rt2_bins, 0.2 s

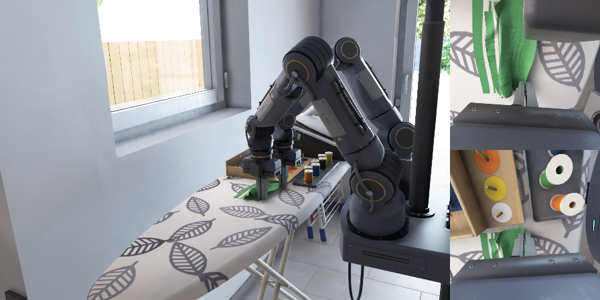R 384 24 935, 0 0 -100, -100 8 0, 2. L 401 150 935, -1 0 -100, -100 9 1, 2. Base. Camera -85 1187 1399, 49 -83 -26, -87 -50 -5

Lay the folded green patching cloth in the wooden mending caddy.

0 130 129 134 130 128 130 248 131 129 134 128 127 130 246 128 128 128
